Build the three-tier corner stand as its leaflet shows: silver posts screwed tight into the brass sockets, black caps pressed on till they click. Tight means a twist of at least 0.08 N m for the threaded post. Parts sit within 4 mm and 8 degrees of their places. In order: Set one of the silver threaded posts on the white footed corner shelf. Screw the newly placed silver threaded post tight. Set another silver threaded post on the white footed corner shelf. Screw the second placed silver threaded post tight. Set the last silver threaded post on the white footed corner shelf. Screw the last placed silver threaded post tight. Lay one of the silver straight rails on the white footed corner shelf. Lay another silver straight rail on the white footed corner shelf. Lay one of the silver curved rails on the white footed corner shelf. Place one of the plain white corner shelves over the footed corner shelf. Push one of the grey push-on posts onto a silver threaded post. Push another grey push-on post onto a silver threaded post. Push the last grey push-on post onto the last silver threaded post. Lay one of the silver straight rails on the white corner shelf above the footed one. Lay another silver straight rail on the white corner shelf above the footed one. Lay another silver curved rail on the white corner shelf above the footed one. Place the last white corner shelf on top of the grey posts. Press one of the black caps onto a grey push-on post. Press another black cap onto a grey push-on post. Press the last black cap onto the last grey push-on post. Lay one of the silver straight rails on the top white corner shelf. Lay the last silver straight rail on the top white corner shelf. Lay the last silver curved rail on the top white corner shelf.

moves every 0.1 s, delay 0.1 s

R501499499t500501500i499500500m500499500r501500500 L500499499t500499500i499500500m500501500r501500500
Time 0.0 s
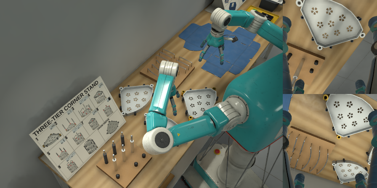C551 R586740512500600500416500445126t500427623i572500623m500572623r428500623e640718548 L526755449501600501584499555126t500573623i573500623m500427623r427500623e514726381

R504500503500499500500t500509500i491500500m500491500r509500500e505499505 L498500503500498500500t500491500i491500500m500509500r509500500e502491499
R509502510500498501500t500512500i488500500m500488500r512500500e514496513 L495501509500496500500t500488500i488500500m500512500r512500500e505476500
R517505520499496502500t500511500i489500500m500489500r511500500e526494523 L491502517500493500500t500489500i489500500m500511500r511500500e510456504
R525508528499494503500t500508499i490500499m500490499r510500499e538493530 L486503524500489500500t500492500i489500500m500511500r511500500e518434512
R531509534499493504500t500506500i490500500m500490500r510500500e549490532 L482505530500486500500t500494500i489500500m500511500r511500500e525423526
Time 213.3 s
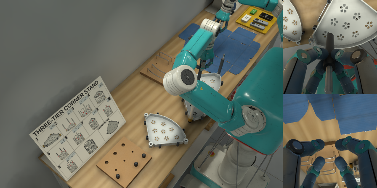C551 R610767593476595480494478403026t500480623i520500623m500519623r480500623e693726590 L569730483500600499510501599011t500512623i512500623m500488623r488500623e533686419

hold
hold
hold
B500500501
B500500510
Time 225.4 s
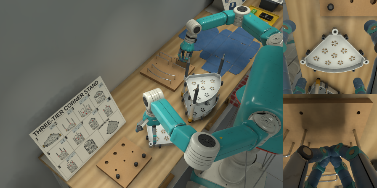C551 R561796560481595476517479404000t500495621i506500622m500507622r493500622e640742594 L511765421500600500401500488120t500567623i567500624m500434623r434500623e547703359

R499455497508501492500
R499446493510503491500
R499441487511505491500
R499441479509507492500
R499445471507509494500e476466481
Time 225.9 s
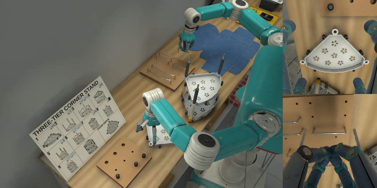C551 R560771557494599492511493401000t500495621i506500622m500507621r493500622e630728590 L511765421500600500401500488120t500567623i567500624m500434623r434500623e547703359

R499450463504511496500e476466478
R498455457502513498500e479464476
R498459453501514499500e481466474
R498461452500515500500e482466471
R498462451500515500500e485466469
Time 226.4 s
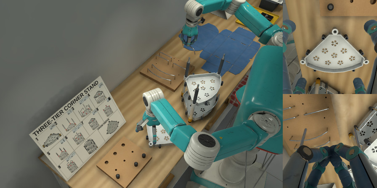C551 R560745537500600500489500401000t500495621i506500622m500507621r493500622e618709577 L511765421500600500401500488120t500567623i567500624m500434623r434500623e547703359

R498461450500515500500e486468466
R499462451500514500500
R498462451499514500500
R498462451499515500500e493468456
R499467449500516502500e497469455
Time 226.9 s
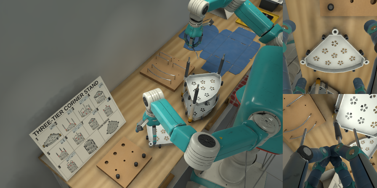C551 R559725510500600500462500408000t500495621i506500622m500507621r493500622e610693557 L511765421500600500401500488120t500567623i567500624m500434623r434500623e547703359

R499476446499516504500e496479458
R499498452498513506500
R499529469498509510500
R501551484498505512500
R502558495498501512500
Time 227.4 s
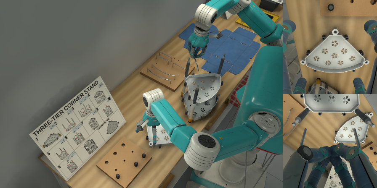C551 R558721485491600499440494420000t500495621i506500622m500507621r493500622e608684541 L511765421500600500401500488120t500567623i567500624m500434623r434500623e547703359

R502557499499499511500
R502554499499499510500
R502545499499499508500
R502531500499499505500
R502518500
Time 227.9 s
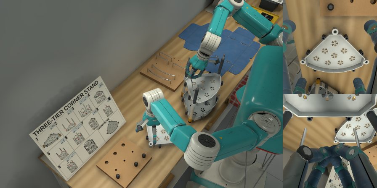C551 R558751484472596497442480421000t500495621i506500622m500507621r493500622e605695551 L511765421500600500401500488120t500567623i567500624m500434623r434500623e547703359

hold
hold
R500498500
hold
R501500500500500502500
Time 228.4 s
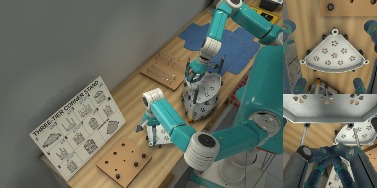C551 R559756484470595496443479421000t500495621i506500622m500507621r493500622e604697552 L511765421500600500401500488120t500567623i567500624m500434623r434500623e547703359

R501503501500500505500
R500505501499500506500
R500507500499499504500
R501506500
hold
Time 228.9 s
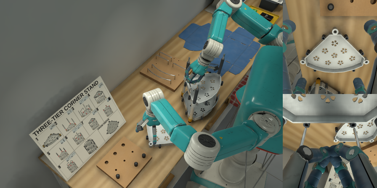C551 R558759485464593495445474421000t500495621i506500622m500507621r493500622e605698554 L511765421500600500401500488120t500567623i567500624m500434623r434500623e547703359

hold
hold
R501500500
R501502500500501501500
R501504500
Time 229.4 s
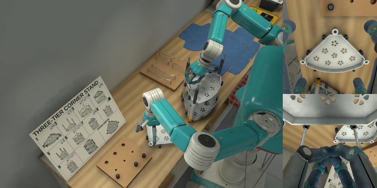C551 R558760485464593495445474421000t500495621i506500622m500507621r493500622e605698554 L511765421500600500401500488120t500567623i567500624m500434623r434500623e547703359

R501505499500500500500
R501506499
R501507500
R501506500e499501499
R500505500e499500498
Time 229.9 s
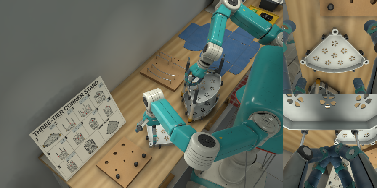C551 R558764485463593495445474421000t500495621i506500622m500507621r493500622e604700554 L511765421500600500401500488120t500567623i567500624m500434623r434500623e547703359

hold
R501500500
hold
hold
Rt500520484i471500473m500471474r530500473
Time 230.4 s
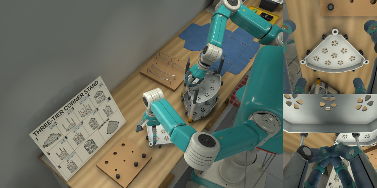C551 R558765485463593495445474421000t500495621i506500622m500507621r493500622e604700553 L511765421500600500401500488120t500567623i567500624m500434623r434500623e547703359

Rt500507493i485500488m500485488r515500488
R501499500t500492500i505500499m500504499r496500499
Rt500486503i513500502m500512502r488500502
Rt500485504i514500503m500514503r486500503
Rt500489503i513500503m500514503r486500503
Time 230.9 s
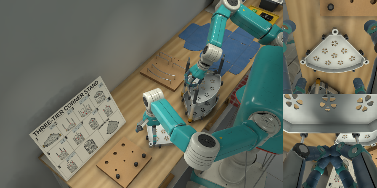C551 R558765485463593495445474421007t500489621i510500621m500510621r490500621e604700553 L511765421500600500401500488120t500567623i567500624m500434623r434500623e547703359

Rt500497500i505500501m500505501r494500501
Ri501500500r499500500
Rm500498500r502500500
Rt500501500i499500500
R501495499i499500500
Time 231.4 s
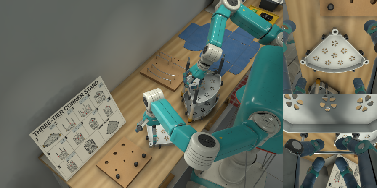C551 R558765485463593495445474421027t500480623i520500623m500520623r480500623e604700553 L511765421500600500401500488120t500567623i567500624m500434623r434500623e547703359

R501488499
R500481500500500499500
R500475500500500497500
R500466500501501494500
R499454500502502489500
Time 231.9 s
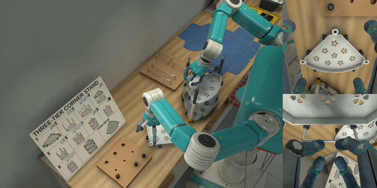C551 R558758485465594495444475421025t500481623i520500623m500519623r481500623e605697553 L511765421500600500401500488120t500567623i567500624m500434623r434500623e547703359

R499446501502501486500
R499441505502500484500
R496448518501496484500
R492465536500492487500e503496501
R489487550500489492500
